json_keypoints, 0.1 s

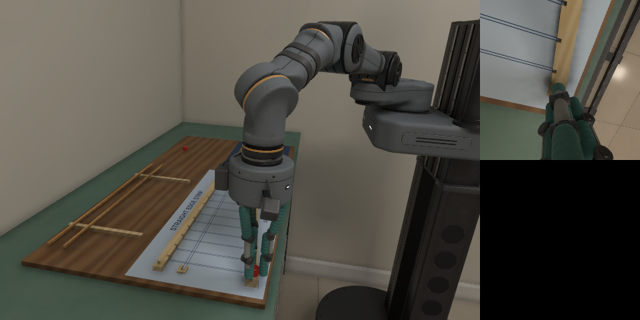R 392 569 847, 0 0 -100, -50 -86 0, 14. Base. Camera 332 1069 1224, 17 -92 -34, -98 -20 4
{"arm": {"points": [392.2, 568.9, 966.9, 400.8, 584.0, 846.9, 383.5, 554.2, 846.9]}, "base": [0.0, 0.0, 0.000]}

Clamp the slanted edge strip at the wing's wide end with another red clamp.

{"arm": {"points": [396.3, 569.7, 963.9, 403.1, 581.7, 843.9, 389.3, 557.9, 843.9]}, "base": [0.0, 0.1, 0.000]}
